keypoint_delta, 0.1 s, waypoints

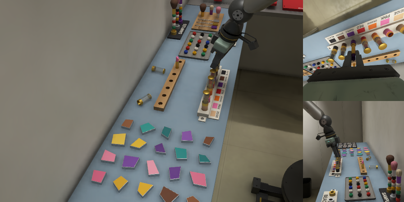R 210 597 911, -23 96 16, -55 1 -84, 12. Base. Camera 689, -2 64 77, 100 3 0

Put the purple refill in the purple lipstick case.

R500516500493501489506500508 B500500500
